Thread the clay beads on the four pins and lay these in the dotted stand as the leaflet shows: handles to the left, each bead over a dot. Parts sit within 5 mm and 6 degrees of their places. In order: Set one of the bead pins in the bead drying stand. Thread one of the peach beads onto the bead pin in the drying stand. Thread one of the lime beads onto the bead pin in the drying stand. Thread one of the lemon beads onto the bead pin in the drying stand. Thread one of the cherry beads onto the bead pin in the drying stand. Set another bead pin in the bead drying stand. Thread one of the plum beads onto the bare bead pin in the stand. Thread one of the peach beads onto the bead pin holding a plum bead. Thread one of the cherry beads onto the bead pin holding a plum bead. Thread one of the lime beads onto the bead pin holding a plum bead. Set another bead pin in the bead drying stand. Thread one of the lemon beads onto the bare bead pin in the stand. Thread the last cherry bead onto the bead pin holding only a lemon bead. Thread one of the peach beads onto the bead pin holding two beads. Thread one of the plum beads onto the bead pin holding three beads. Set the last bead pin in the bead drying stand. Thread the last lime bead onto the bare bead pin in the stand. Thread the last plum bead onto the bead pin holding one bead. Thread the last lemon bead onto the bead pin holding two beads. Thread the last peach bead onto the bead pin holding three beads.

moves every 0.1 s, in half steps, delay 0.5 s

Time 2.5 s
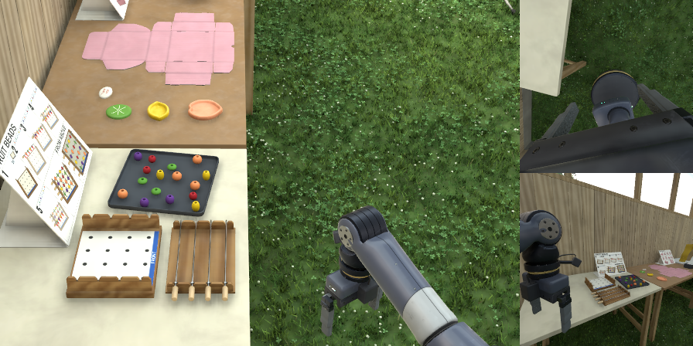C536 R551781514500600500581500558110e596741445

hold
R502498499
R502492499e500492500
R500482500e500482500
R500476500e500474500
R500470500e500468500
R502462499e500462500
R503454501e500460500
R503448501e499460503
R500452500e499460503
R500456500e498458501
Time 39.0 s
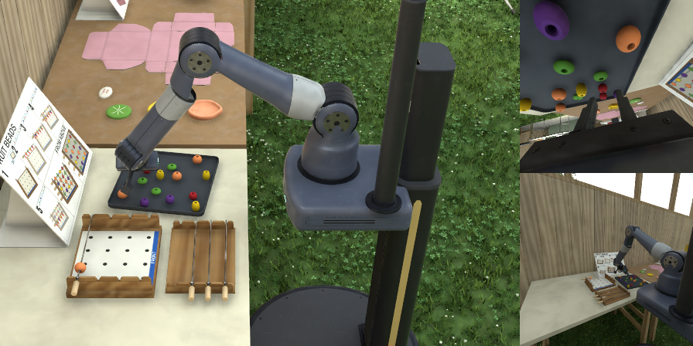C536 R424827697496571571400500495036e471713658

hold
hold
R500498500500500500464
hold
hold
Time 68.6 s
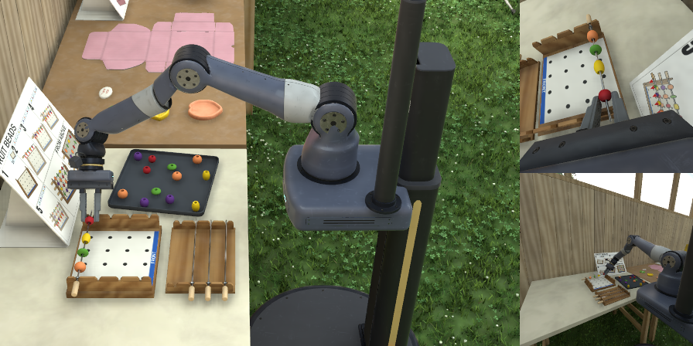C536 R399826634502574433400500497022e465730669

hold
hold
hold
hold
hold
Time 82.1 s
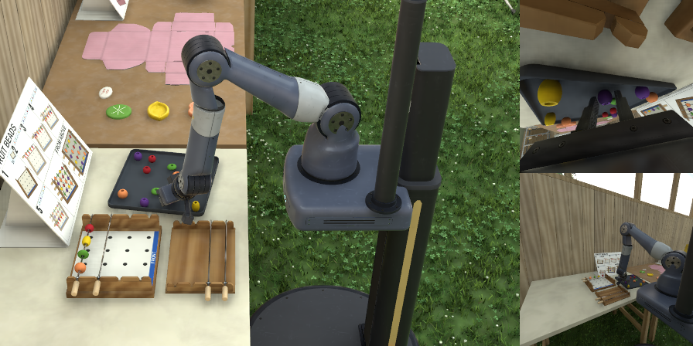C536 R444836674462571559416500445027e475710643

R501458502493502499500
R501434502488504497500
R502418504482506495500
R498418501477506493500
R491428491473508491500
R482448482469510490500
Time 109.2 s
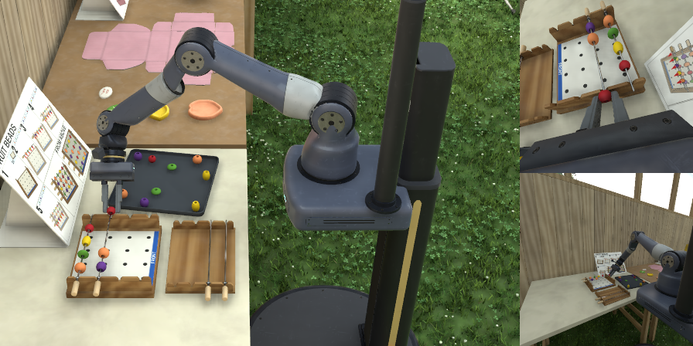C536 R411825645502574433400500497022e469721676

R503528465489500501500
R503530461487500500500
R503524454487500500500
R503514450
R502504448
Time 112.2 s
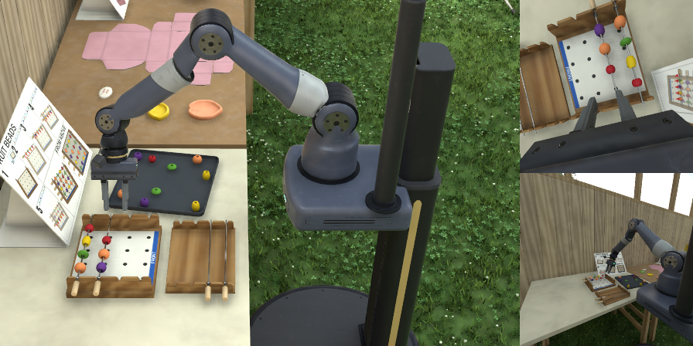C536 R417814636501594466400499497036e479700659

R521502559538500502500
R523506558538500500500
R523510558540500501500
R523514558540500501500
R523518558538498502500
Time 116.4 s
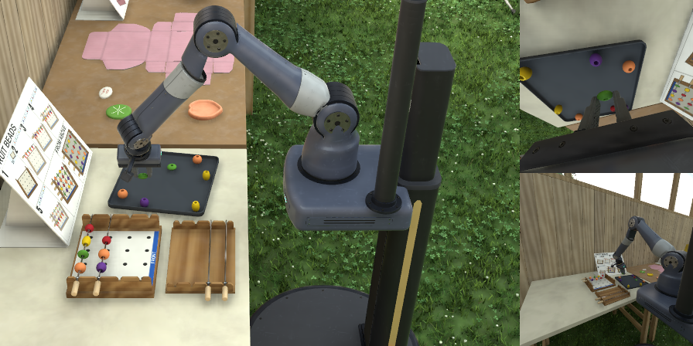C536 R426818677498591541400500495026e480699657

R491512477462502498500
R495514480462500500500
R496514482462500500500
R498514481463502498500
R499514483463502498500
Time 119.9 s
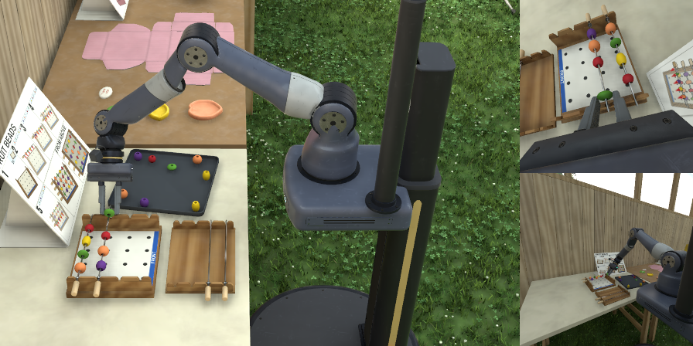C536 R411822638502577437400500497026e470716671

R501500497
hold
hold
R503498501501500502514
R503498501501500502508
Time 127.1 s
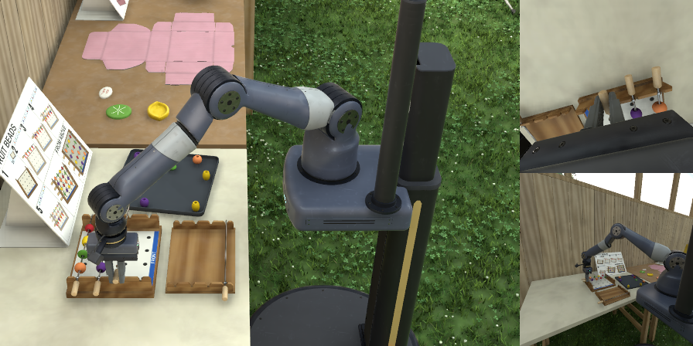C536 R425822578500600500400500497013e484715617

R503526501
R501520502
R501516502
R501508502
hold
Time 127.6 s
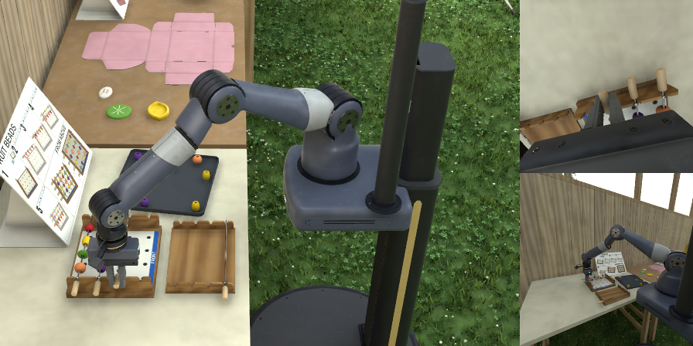C536 R425826578500600500400500497013e483717617

hold
R503498501500500500517
hold
hold
hold
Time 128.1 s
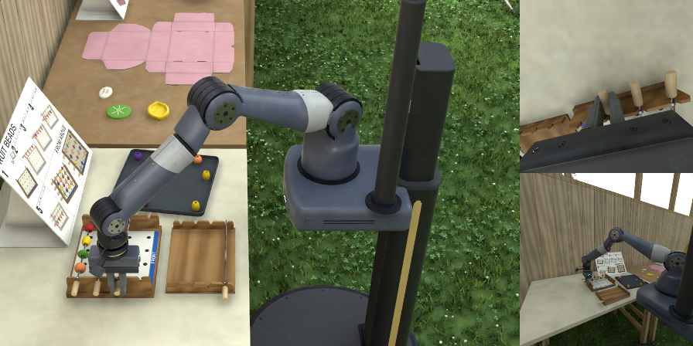C536 R425831578500600500400500497013e481721616

R501482502
R501456502502504499500
R504432509504508500500
R510418517506512499500
R519428540509520500500
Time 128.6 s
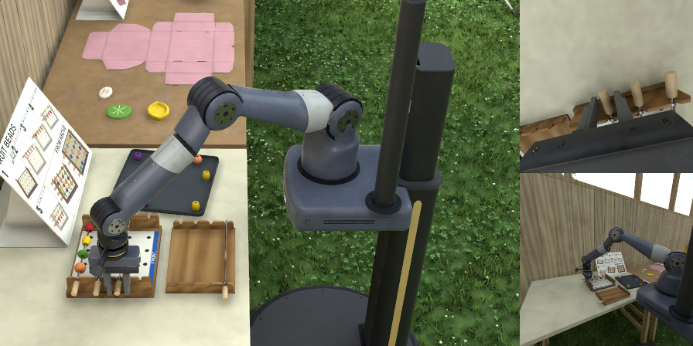C536 R425831578500600500400500497030e481721616

R529458570513528498500
R535486592516532497500
R538496597518532496500
R540498598517532494500
R540498598517534494500
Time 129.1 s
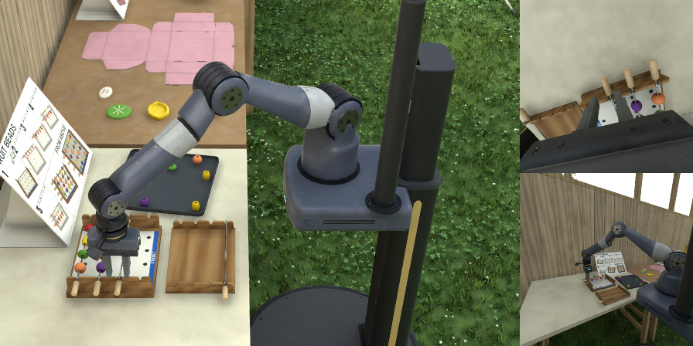C536 R426816580500600504400500505030e485712618

R539498596516534492500
R540500598516534492500
R538500597515534490500
R538498599515534489500
R538498597515532489500
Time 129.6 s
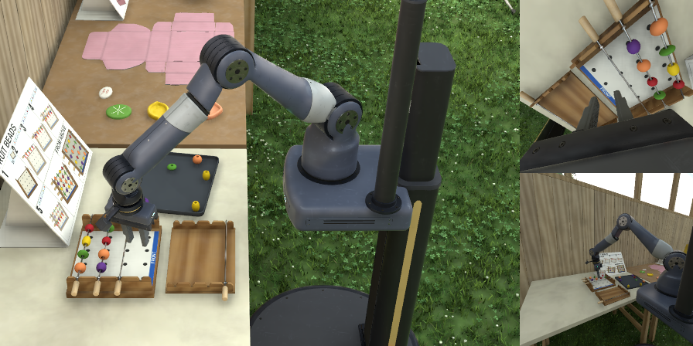C536 R436813605507598518406500535030e488700626

R538498595513532490500
R538500595512534488500
R537500596511534486500
R537500596511532486500
R537500596511532486500
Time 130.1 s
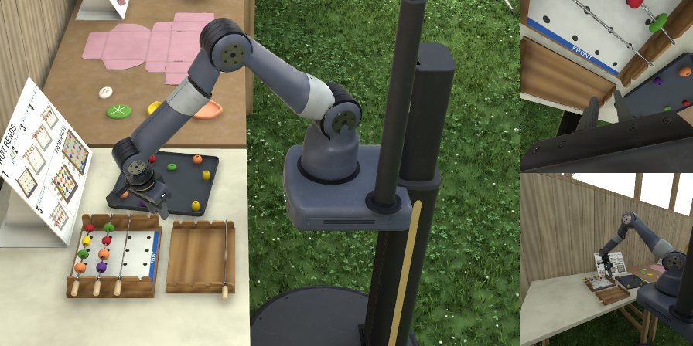C536 R446813632522594527423500563030e487696636

R537500596510532484500
R537502596508532485500
R537508596507532486500
R537518596506534484500
R533530593506532484500
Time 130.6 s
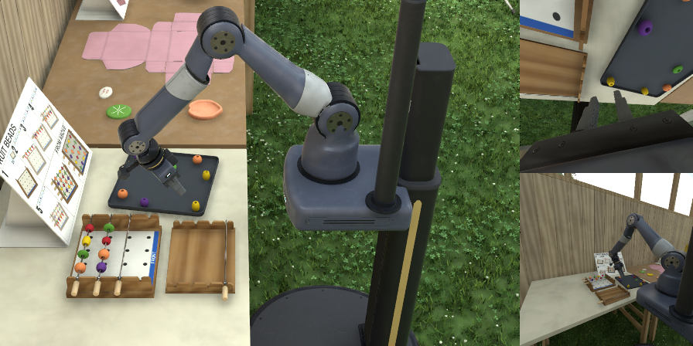C536 R455813658542587526446500584030e483695650

R532542591504530485500
R530542577502526486500
R524536559502518490500
R515524537502510495500
R508508516501504497500
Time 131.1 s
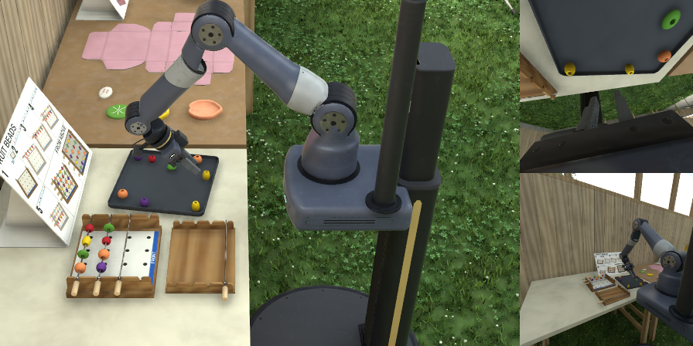C536 R465816685562577515476500597030e479700669

R502500504
hold
hold
hold
R502514499
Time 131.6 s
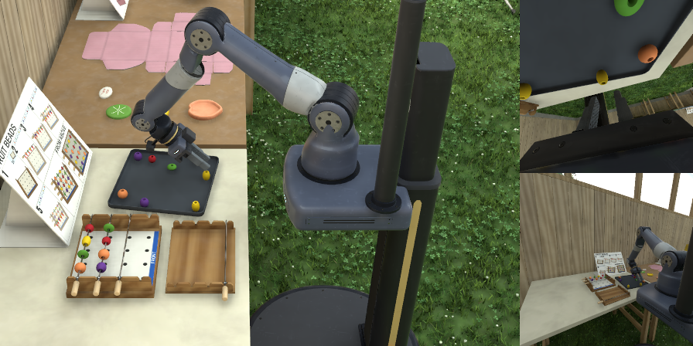C536 R471825701571571504494500600030e475713686

R503532501
R503538501
R503534501
R502528499
R500522500
R502512499
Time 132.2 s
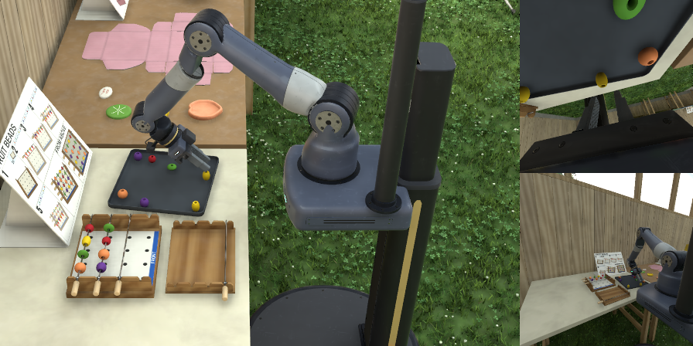C536 R471828701571571504494500600030e474714686

hold
hold
hold
R503498501500500500470
hold
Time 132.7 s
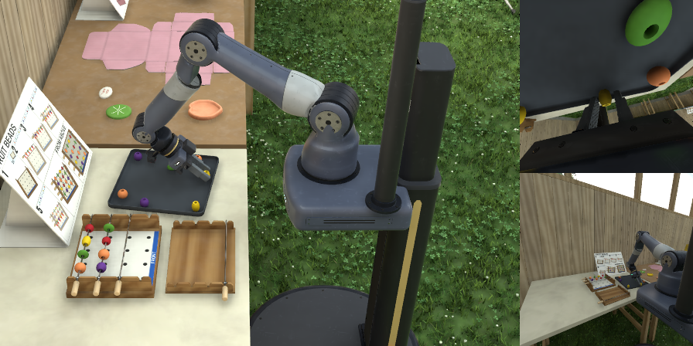C536 R471836701571570504494500600030e471721687

hold
hold
hold
hold
R502486499497498504500
R503460501493494508500
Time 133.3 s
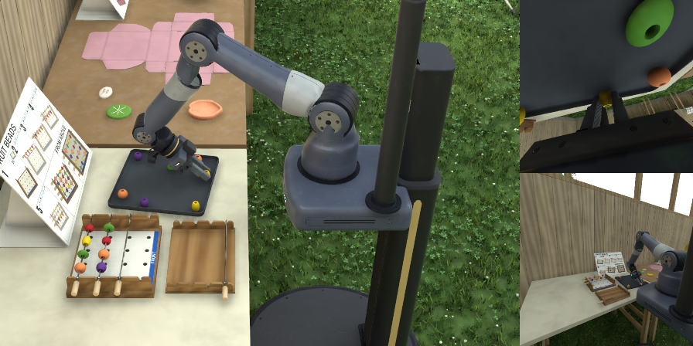C536 R471836701571570504494500600021e471721687

R500438500488490512500
R494424496485486514500
R478434482481482516500
R455458462480480518500
R437482448478480519500
R428494441478480519500
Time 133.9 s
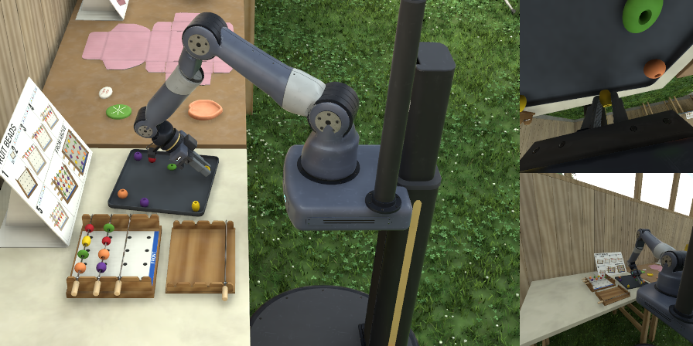C536 R471830701568573504491504600020e473717687

R425500440479480521500
R424500439477480522500
R424500439477480522500
R425500440477480522500
R428502441477480522500
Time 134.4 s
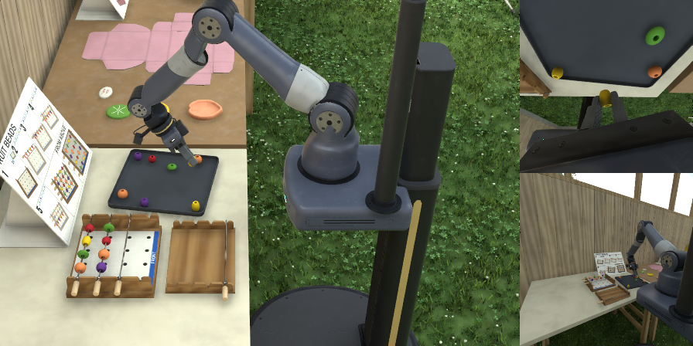C536 R460818692554584500471519594020e480702681

R435502447479480521500
R447502454479480521500
R466504465476480520500
R479508475476480520500
R486510480479480521500
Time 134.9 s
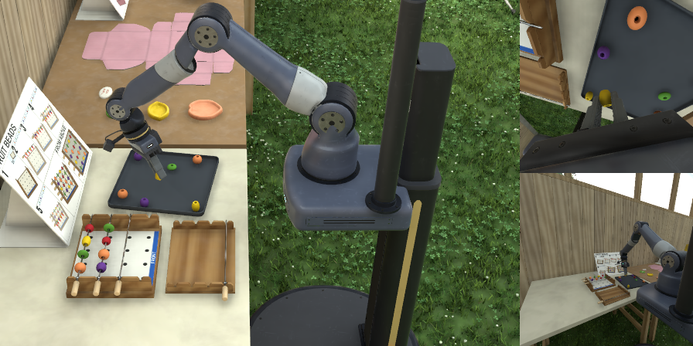C536 R438818675538592490449530581020e477704674

R489508481479480521500
R491508482477480522500
R493508481477480522500
R494508483478480519500
R497508484478480519500
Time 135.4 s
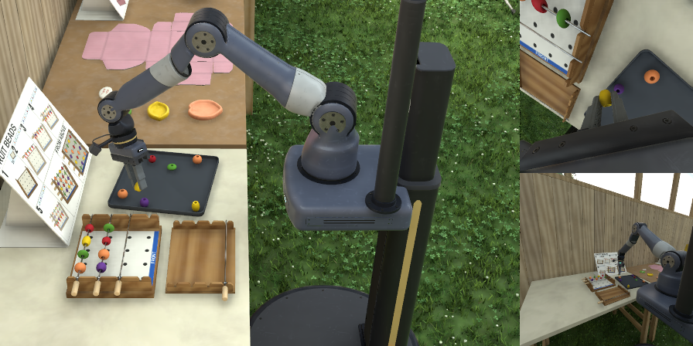C536 R427820664523594477429533562020e475707672

R497510484479478521500
R498508486479478521500
R498508486476480520500
R499510485476480520500
R499510485479480521500
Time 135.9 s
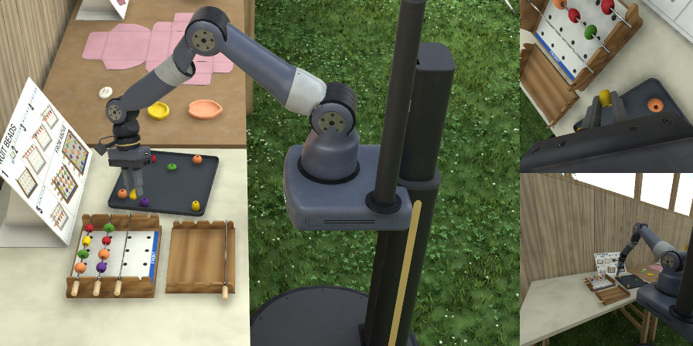C536 R424823659511591460413528539020e475707674

R499508485479480521500
R499508485478480519500
R500506487480482518500
R501506488485486514500
R501502493491490509500
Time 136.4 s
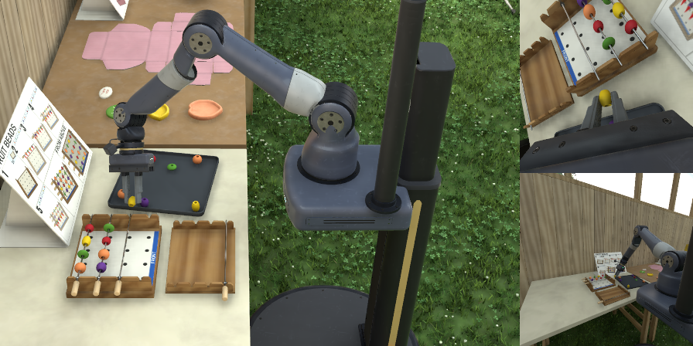C536 R423826655504582443402516516020e474711678

R501500497495496504500
hold
hold
R505498496
R505498491
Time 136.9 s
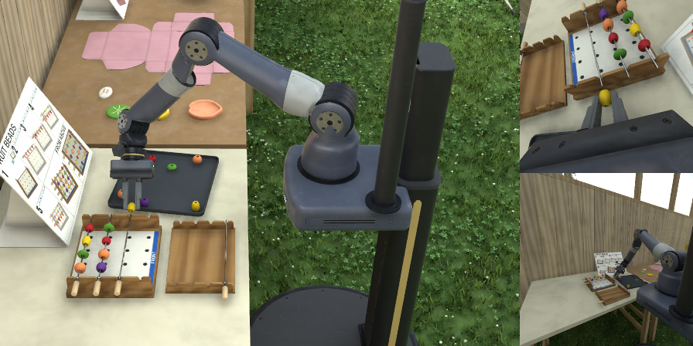C536 R423828651502571430400501498020e471717681

R505498487
R503498483
R502498481
R503496483
R502488490504500500500
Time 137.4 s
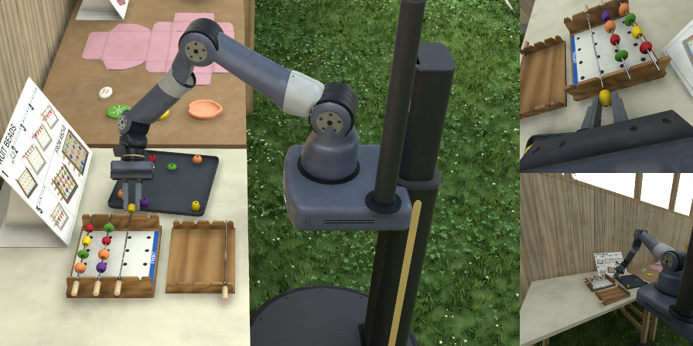C536 R423828650502571429400500497020e471718682

R503478496507500501500
R504472498509500500500
R501470497511500499500
R502476490509498500500
R504484480507498501500
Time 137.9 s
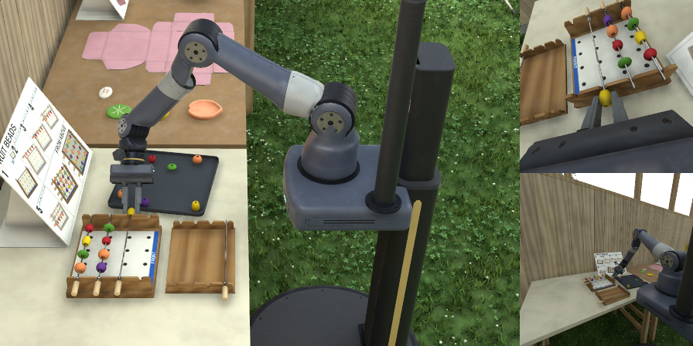C536 R423828646502571430400500497020e471717679

R502492472504500500500
R503502470500500500500
R502516466494500501500
R502528466488502499500
R504530463487500500500
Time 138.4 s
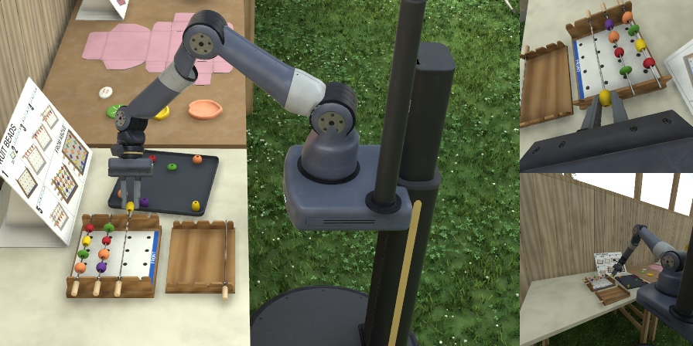C536 R423821644502577436400500497020e474710675

R503524454487500502500
R504514438
R503504423497500499500
R503498414
R504498412
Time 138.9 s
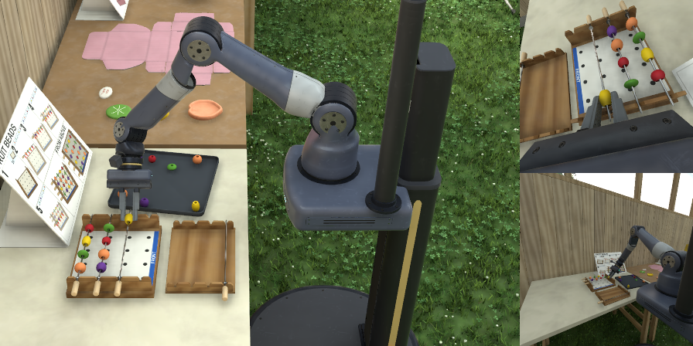C536 R424826635502574433400501497020e472712671

R504498412
R503498414
R504498425
R503498441
R502498468
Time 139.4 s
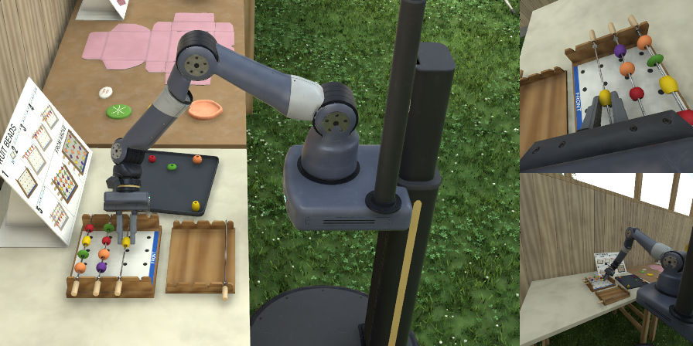C536 R424828615503571429400501497020e470716661

R502498490
hold
hold
R502498504500500500515
R502498504500500500511
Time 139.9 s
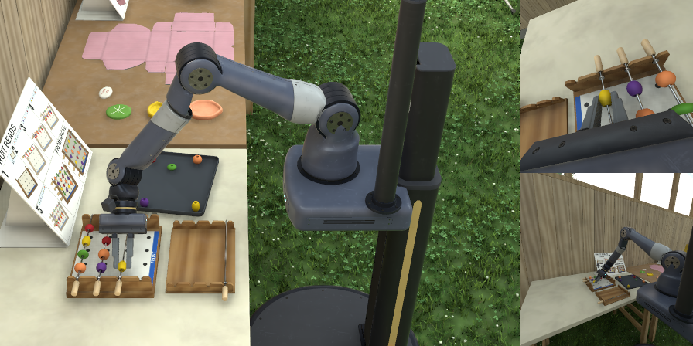C536 R425828594503571429400501497020e471717647

hold
R503498501
R503484501501500502500
R503458501503500501500
R501438517511502499500
R503434543521502499500
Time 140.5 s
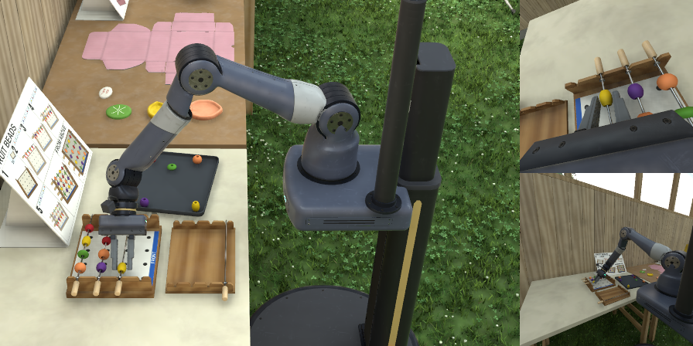C536 R425828594503571429400501497029e471717646

R503450572529502500500
R505476595532502498500
R504494607537502498500
R505500608537502498500
R506498610537502498500
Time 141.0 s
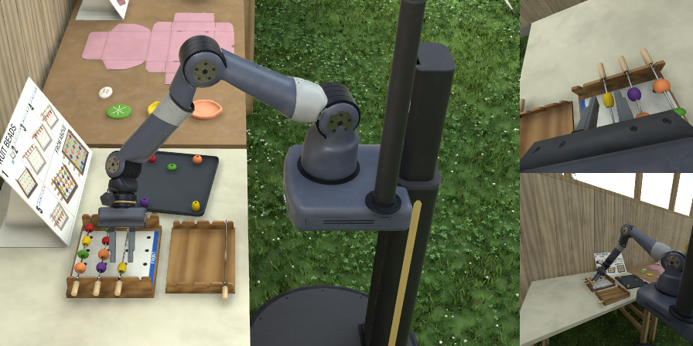C536 R425821595502574432400501497031e474710646

R504498611539502497500
R505498608539502497500
R503498609539502497500
R505498608537502498500
R505498608537502498500
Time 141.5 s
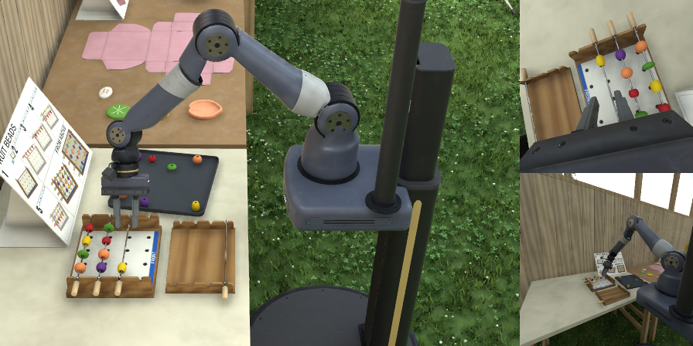C536 R425814620502591458400502500031e481698653

R505498608539502499500
R504500607539504499500
R504500607539502497500
R505498608539502497500
R505500608539502497500
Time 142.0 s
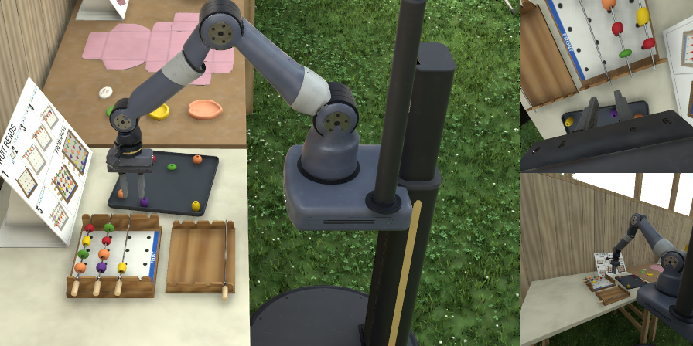C536 R426814650503600491400503504031e484694659

R504502607537502498500
R503508605538502500500
R505518604537502498500
R505532599535504499500
R504542598535504499500
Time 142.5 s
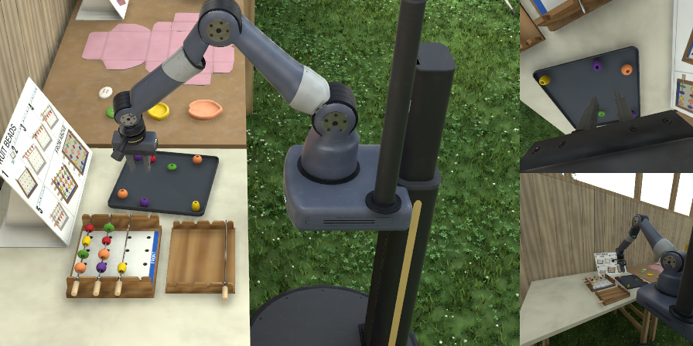C536 R427813680505596526400503507031e483695664

R504542582530502497500
R504538564523500498500
R504526540513500500500
R504512518
hold
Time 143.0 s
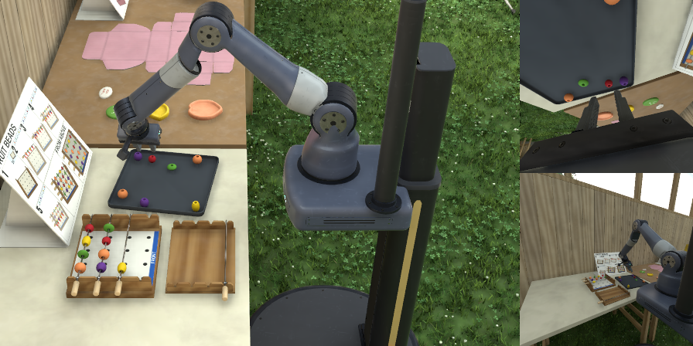C536 R427817708507582557401501511031e477703670

R502500499502500499500
hold
hold
R503516501
R503532501
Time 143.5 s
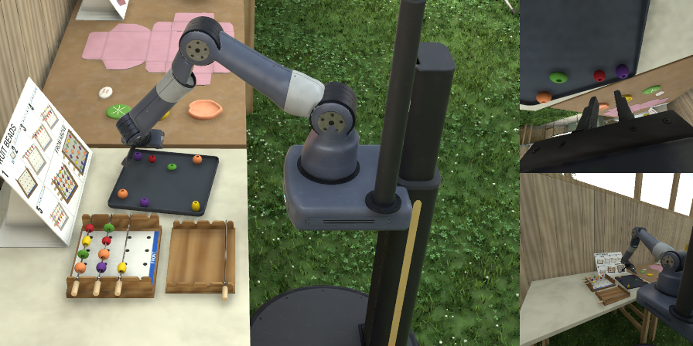C536 R428825723508571570401500512031e472714675

R503538501
R503536501
R503528501
R502520499
R502510499
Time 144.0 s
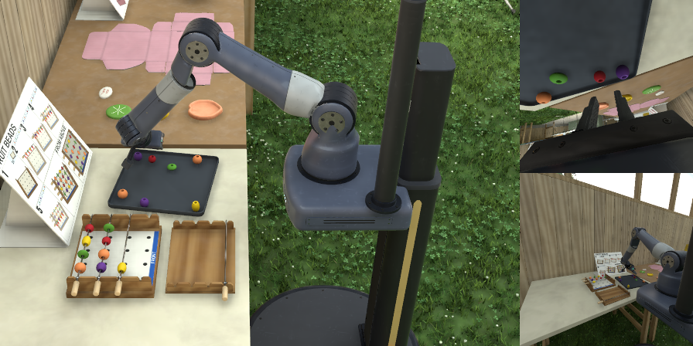C536 R428827723509571570401500512031e471716675

hold
hold
R500498500500500500469
hold
hold
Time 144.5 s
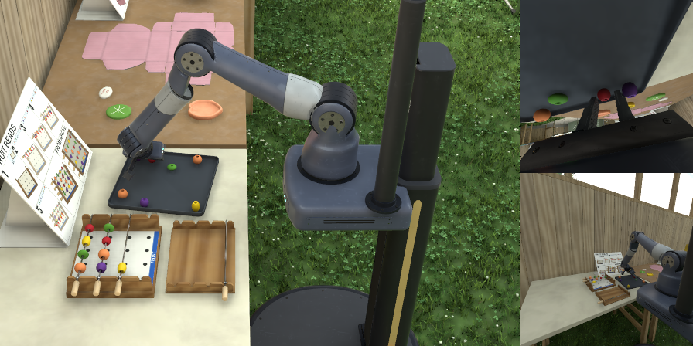C536 R428836723509571570401500512031e468723676

hold
R503494501498500501500
R503472501494498501500
R502446499487498502500
R500426491480500501500
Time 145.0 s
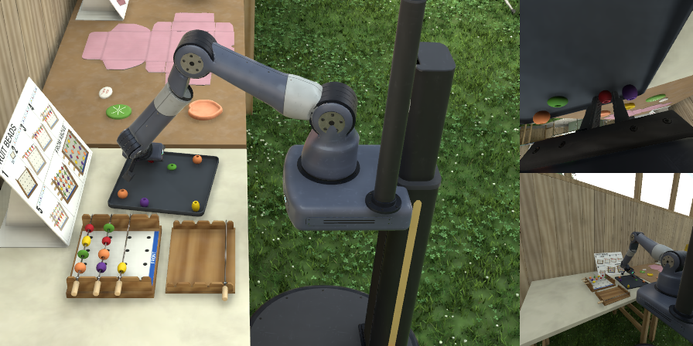C536 R428836723509571570401500512022e468723676

R500422476474498501500
R497448444472498502500
R494476412470498501500
R491494398470498501500
R490498392470498501500
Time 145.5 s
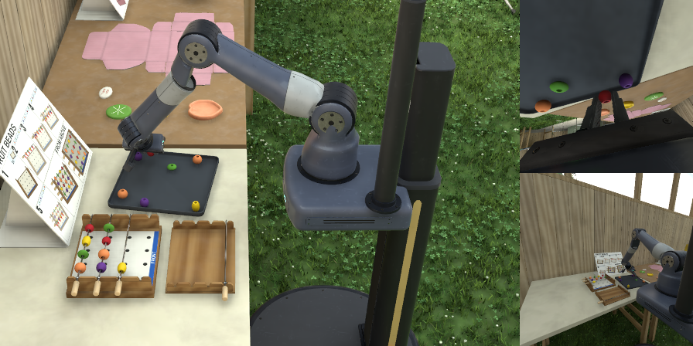C536 R428828723508575565401501511021e471717676

R492500391470498501500
R493502393468498502500
R492502395468498502500
R494502399467498500500
R494506414465498501500
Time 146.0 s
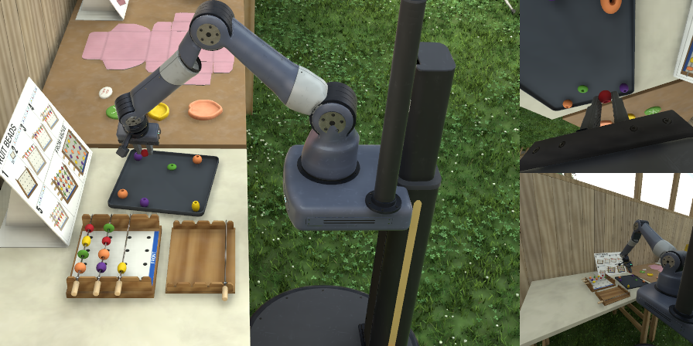C536 R426819702505590543400502509021e478702672

R497508433463498502500
R498512450461498501500
R500514462461498501500
R501514469461498503500
R501512471461498503500
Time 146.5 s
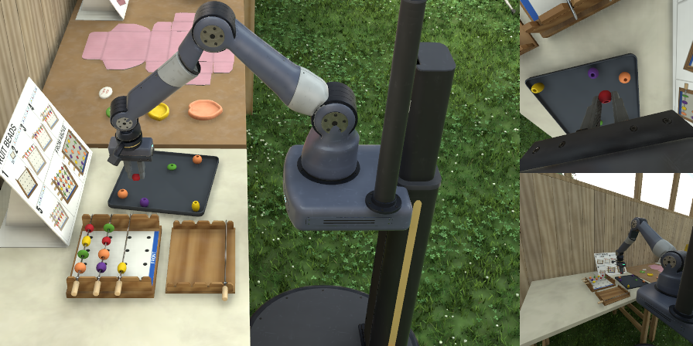C536 R424819674504599515400503506021e479699665

R502514472461498503500
R501514475461496503500
R500514478461496503500
R503514479462498500500
R503514479461498501500
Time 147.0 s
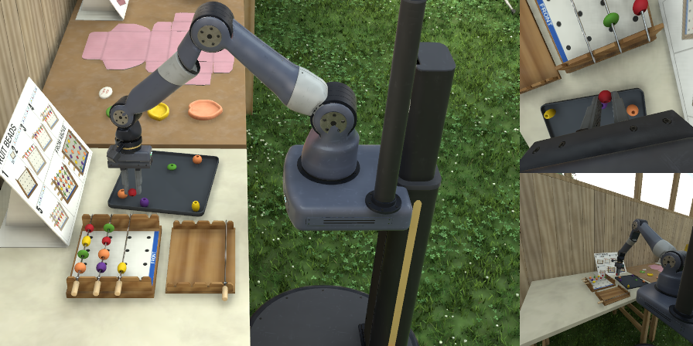C536 R423823661502598479400503502021e478701668

R501512479463498502500
R500510482470498501500
R502506486477498502500
R504502494487500502500
hold
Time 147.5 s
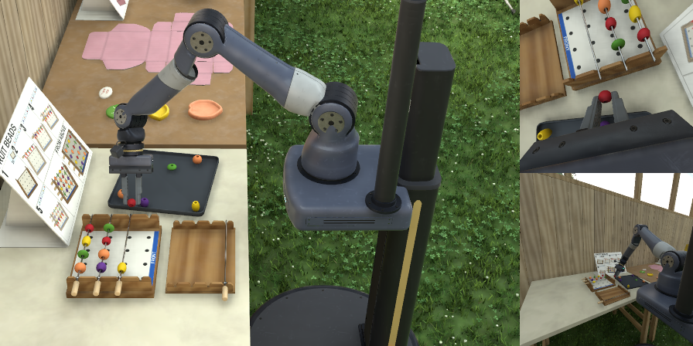C536 R423827654502584446400502499021e474709676

hold
hold
R502498495
R504498489
R504498485
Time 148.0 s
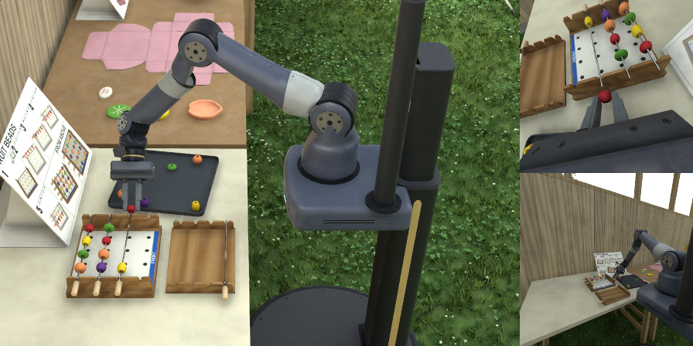C536 R423829651502571429400500497021e471719682

R503498483
R503498483
R501496484
R502488490503500501500
R503478496507500501500
R502472499511500499500
